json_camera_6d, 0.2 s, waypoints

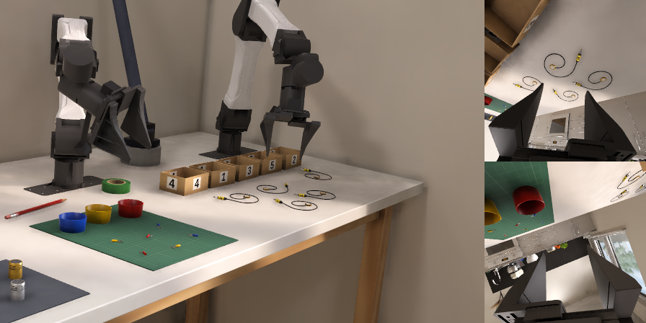R -210 -21 1595, 81 56 -17, 41 -33 85, 75. L 99 -19 1897, -10 98 -15, 99 11 10, 75. Camera 471, 9 -97 -22
{"right": {"position": [-0.210, -0.021, 1.595], "rotation": [-0.419, 0.758, 0.500, 0.409, -0.334, 0.849], "gripper": 0.075}, "left": {"position": [0.099, -0.019, 1.897], "rotation": [-0.112, 0.137, 0.984, 0.989, 0.114, 0.096], "gripper": 0.075}}

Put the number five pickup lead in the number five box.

{"right": {"position": [-0.210, -0.021, 1.595], "rotation": [-0.419, 0.758, 0.500, 0.409, -0.334, 0.849], "gripper": 0.075}, "left": {"position": [0.099, -0.016, 1.896], "rotation": [-0.111, 0.142, 0.984, 0.989, 0.112, 0.096], "gripper": 0.057}}
